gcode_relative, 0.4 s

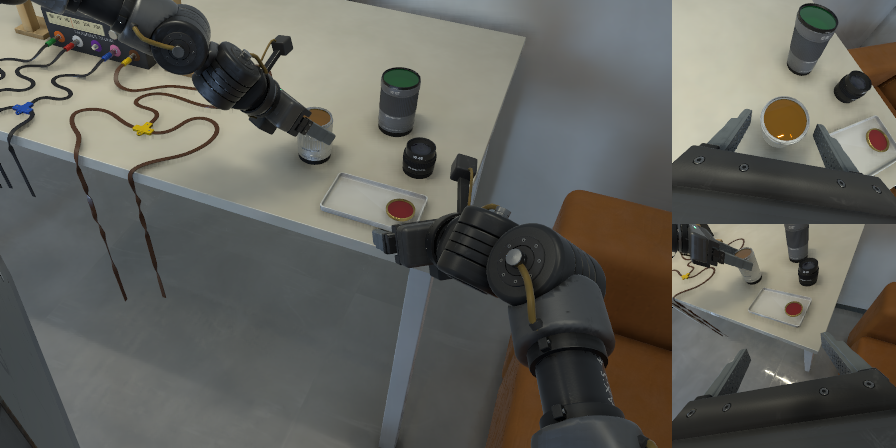R 585 153 111, 29 71 -64, 93 -37 0, 99. L 623 479 74, 72 5 -70, 7 -100 0, 86. Camera 163 -241 686, 42 57 -71, 83 -56 3

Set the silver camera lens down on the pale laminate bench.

T2 G91 G1 X-41.0 Y-2.9 Z60.2 A0.0 B-1.7 C0.1 S94.3
